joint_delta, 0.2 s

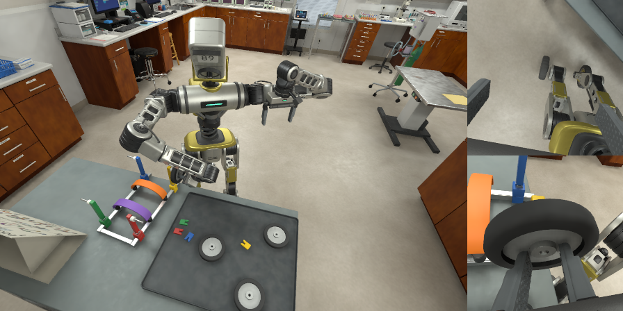R joints 98 19 -126 100 -54 102 3, 268 -178 157, -66 -50 -56, -75 51 42, 30. L joints 117 65 -73 128 -53 113 -107, 267 241 388, 0 0 -100, 0 -100 0, 110. Torso joints 478. Base. Camera 963 -157 883, -71 22 -67, 25 97 5

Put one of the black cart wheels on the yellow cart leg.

R500500500500500500500508 B500500500
